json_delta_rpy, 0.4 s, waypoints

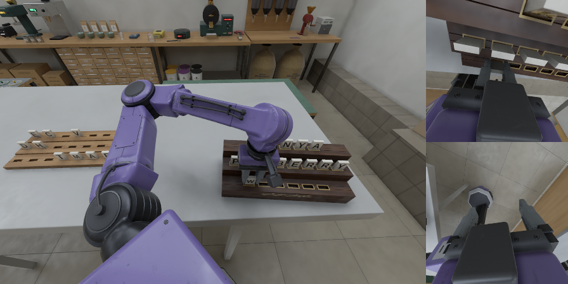R 431 -520 1386, 0 0 -100, -17 -99 0, 94. L 370 158 1134, 0 0 -100, 67 -74 0, 29. Base. Head 45 46. Camera 107 57 1555, 49 49 -72, 71 -71 0

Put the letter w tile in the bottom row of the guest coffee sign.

{"right": {"position": {"x": 0.1, "y": 0.0, "z": -0.1}}, "left": {"position": {"x": 0.4, "y": 0.2, "z": -4.0}, "grip": 0.15}, "base": {"forward": -0.1, "left": 0.1, "turn_left": 0.0}, "head": {"pan": -0.2, "tilt": -0.1}}
